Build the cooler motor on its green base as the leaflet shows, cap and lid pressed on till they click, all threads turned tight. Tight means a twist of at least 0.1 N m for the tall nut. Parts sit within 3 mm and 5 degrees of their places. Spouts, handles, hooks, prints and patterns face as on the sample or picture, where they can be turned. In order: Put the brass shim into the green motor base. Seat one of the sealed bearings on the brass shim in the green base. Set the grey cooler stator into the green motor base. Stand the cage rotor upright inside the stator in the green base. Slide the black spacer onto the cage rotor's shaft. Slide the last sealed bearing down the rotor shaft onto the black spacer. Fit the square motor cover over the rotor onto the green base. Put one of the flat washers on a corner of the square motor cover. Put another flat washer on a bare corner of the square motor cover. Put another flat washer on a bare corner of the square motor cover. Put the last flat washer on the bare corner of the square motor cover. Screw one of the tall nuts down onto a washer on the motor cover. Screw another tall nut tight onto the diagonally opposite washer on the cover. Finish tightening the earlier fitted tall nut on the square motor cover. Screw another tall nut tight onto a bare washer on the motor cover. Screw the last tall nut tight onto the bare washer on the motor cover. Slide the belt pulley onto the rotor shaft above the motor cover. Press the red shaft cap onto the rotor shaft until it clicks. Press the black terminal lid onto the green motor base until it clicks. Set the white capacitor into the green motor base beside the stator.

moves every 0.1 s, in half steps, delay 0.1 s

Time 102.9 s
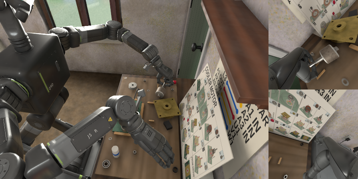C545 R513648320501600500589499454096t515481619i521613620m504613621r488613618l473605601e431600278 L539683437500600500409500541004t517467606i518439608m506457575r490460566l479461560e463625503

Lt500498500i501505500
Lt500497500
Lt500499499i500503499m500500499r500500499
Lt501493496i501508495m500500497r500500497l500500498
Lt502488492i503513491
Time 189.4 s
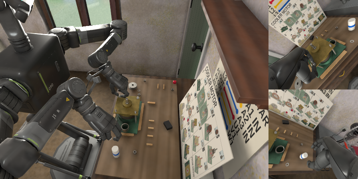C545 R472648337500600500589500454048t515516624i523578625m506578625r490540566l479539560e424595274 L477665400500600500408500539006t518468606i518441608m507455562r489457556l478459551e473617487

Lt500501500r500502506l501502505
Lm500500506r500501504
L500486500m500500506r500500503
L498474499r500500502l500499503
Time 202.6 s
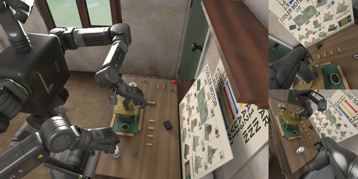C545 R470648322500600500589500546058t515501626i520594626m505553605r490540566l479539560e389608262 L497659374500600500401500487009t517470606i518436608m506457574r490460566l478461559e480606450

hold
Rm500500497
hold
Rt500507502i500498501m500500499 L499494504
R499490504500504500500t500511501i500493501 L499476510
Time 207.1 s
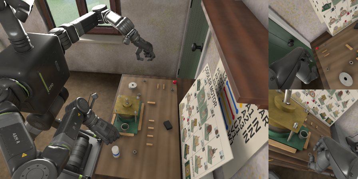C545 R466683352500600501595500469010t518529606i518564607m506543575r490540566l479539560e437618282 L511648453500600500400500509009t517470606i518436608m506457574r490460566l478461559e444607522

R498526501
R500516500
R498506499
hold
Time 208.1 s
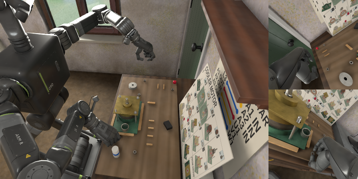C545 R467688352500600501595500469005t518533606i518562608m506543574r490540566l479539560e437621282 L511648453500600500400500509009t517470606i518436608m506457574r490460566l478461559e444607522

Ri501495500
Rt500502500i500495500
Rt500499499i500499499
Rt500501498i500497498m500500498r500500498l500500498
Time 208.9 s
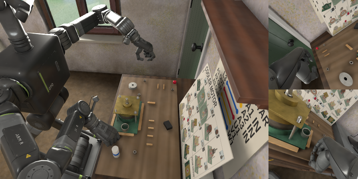C545 R467688352500600501595500469003t518534606i519559607m506543572r490540564l479539557e437621282 L511648453500600500400500509009t517470606i518436608m506457574r490460566l478461559e444607522

Rm500500497l500500498
Rm500500497r500500497l500500498
R498494499
R498486499m500500497r500501497l500501498
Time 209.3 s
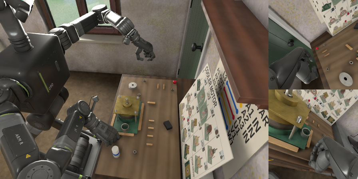C545 R466688352500600501595500469002t518534606i519559607m506543568r490540561l479540555e437621282 L511648453500600500400500509009t517470606i518436608m506457574r490460566l478461559e444607522

R498474499
R498468499t500504498i500495498m500500497r500501498l500501498
R498476499
hold
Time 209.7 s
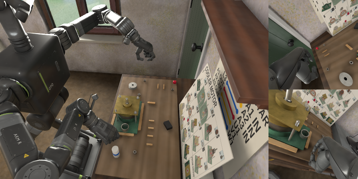C545 R466684352500600501595500469002t518534606i519559608m506544565r490541558l479541552e437619282 L511648453500600500400500509009t517470606i518436608m506457574r490460566l478461559e444607522

Ri501496498m500501499r499501499l500501499
Rt500502499i500497499m500501500r499502500l500500501
Rm500501502r500501501
R500486500m500500503r500500502l501499502e503486503
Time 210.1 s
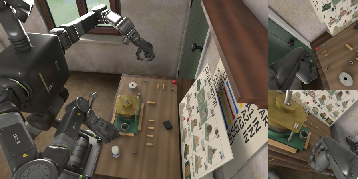C545 R466683352500600501595500469003t518534606i518558608m506544564r490542557l478541552e437618282 L511648453500600500400500509009t517470606i518436608m506457574r490460566l478461559e444607522

R502466501r500499502l501499502e503474503
R512444510e510462507
R527428522
R540424541m500500502r500500501l500500501
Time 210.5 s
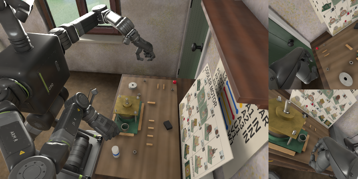C545 R468675353500600501595500469003t518534606i518558608m506544566r490541559l479540554e438614282 L511648453500600500400500509009t517470606i518436608m506457574r490460566l478461559e444607522

R548430558
R536440569
R511442576e554462572
R490456568
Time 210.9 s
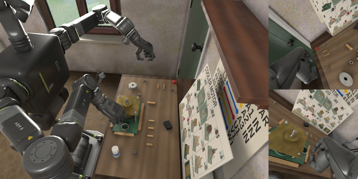C545 R476662365500600500595500469003t518534606i518558608m506544568r490541560l478540555e446607292 L511648453500600500400500509009t517470606i518436608m506457574r490460566l478461559e444607522

R485484545
R489504524
R493508508
R497504503
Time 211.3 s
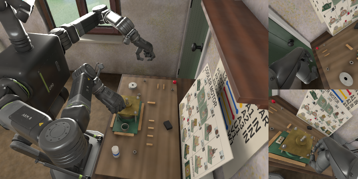C545 R474659374500600500595500469003t518534606i518558608m506544568r490541560l478540555e453603302 L511648453500600500400500509009t517470606i518436608m506457574r490460566l478461559e444608522

hold
R498500501
hold
hold
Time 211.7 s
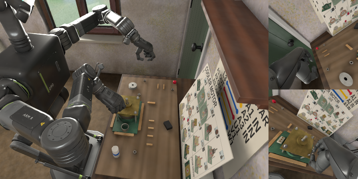C545 R474660374500600500595500469003t518534606i518558608m506544568r490541560l478540555e454604303 L511648453500600500400500509009t517470606i518436608m506457574r490460566l478461559e444608522

hold
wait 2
R497508503
R496516505
R497520503
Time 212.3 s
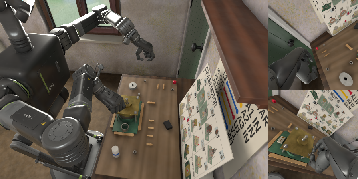C545 R474660375500600501595500469003t518534606i518558608m506544568r490541560l478540555e454604303 L511648453500600500400500509009t517470606i518436608m506457574r490460566l478461559e444608522

R498516499
hold
hold
hold
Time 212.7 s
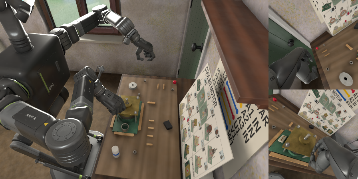C545 R474664375500600500595500469003t518534606i518558608m506544568r490541560l478540555e455606304 L511648453500600500400500509009t517470606i518436608m506457574r490460566l478461559e444608522

R499506498
R499512498
hold
R498502499
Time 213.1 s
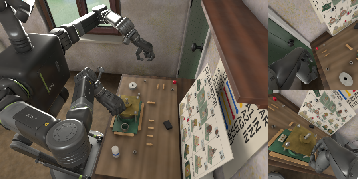C545 R474665375500600500595500469003t518534606i518558608m506544568r490541560l478540555e455607304 L511648453500600500400500509009t517470606i518436608m506457574r490460566l478461559e444608522

hold
hold
hold
Rt500501500i500499499
Rt501500500i500499500
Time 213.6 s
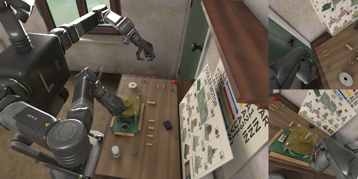C545 R474665376500600501595500469003t518534606i518558608m506544568r490541560l478540555e455608304 L511648453500600500400500509009t517470606i518436608m506457574r490460566l478461559e444608522

Rt500499500i500501500
Rt500498500i500502500
Rt500497500i500503500
Rt500496500i500504500
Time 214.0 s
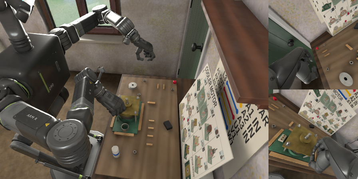C545 R474665376500600500595500469005t518532606i518559608m506544568r490541560l478540555e455608304 L511648453500600500400500509009t517470606i518436608m506457574r490460566l478461559e444608522

Rt500498500i499505500m500500501r500500501l500500501
hold
R497492497
R497480497
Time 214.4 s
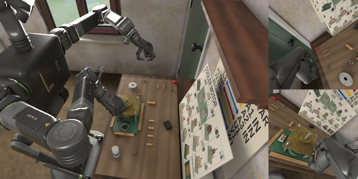C545 R474665376500600500595500469010t518530606i518564608m506544569r490541561l478540555e455608304 L511648453500600500400500509009t517470606i518436608m506457574r490460566l478461559e444608522

R499470498m500500502r500499502l500500501
R498466499i500499500m500499503r500499503l501499503
R498474499m500499504r500499503e498480499
Rm500500502r500500502l501499503
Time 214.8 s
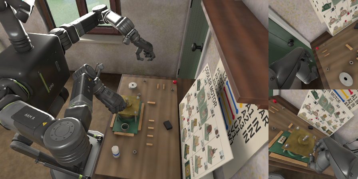C545 R473660375500600501595500469010t518530606i517565608m506543571r490540563l478540557e455605304 L511648453500600500400500509009t517470606i518436608m506457574r490460566l478461559e444608522

R499494498m500500502r500500502
hold
hold
R499486496500492500500 L497518497502500499500t500501500
R500472492500482500500 L497542497504500499500
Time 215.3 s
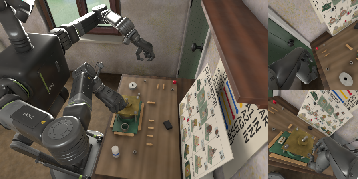C545 R474659375500600500595500469009t518530606i518564608m506543574r490540566l479539560e454603304 L511648453500600500400500509009t517470606i518436608m506457574r490460566l478461559e444607522

R508460479500474500500 L497572497509500498500
R516460465500468500500 L497588497511500499500
R525468449500464500500 L497600495511500499500
R531474438500462500500 L497598495511500499500e519524485
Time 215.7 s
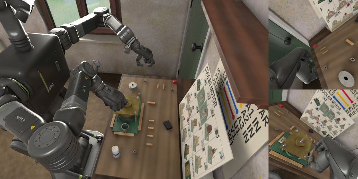C545 R475653372500600500599500485009t518530606i518564608m506543574r490540566l479539560e449600296 L511661453500600505400500509010t517471606i518436608m506457574r490460566l478461559e446611521

R534478433502462501500 L497580495509500498500
R534480433502462501500 L499556498507500498500
R532482432500462500500 L498530499
R534480435501462498500e433504451 L498512501
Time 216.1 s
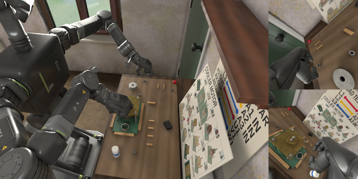C545 R482649360499600500599501511009t518530606i518564608m506543574r490540566l479539560e434602280 L511678452501599511400500509010t517471606i518436608m506457574r490460566l478461559e449616518

R534480435501462498500
R534480433501462498500 L498500499
R532482434500462500500
R533484439500462500500
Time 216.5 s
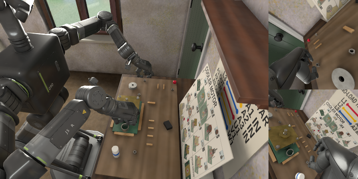C545 R489645348500600500594500533009t518530606i518564608m506543574r490540566l479539560e422603272 L511680453501599512400500509010t517471606i518436608m506457574r490460566l478461559e449617518

R528498448500462500500
R520512460500464500500
R511526476500470500500
R505528489501476498500
